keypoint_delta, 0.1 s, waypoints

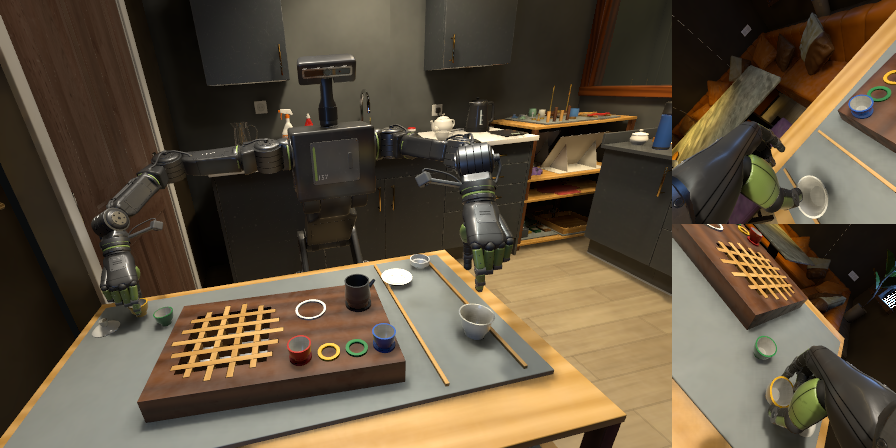R -541 484 699, 0 100 0, 44 0 -90, 23, tips 15 19 124, 15 71 126, 7 43 71, -10 40 63, -21 39 57. L 241 357 553, 0 100 1, 7 -1 100, 38, tips 15 -10 124, 15 -83 126, 6 -43 74, -10 -40 66, -21 -39 60. Base. Camera 536, -3 39 92, 100 7 0

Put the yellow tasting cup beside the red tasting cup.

R546450480507501487494501514t501509498i501490498m500500496r500500496l500501496 L501500501500500503499499494t500500500i500499500m500500500r500500500l500500499 B500500500
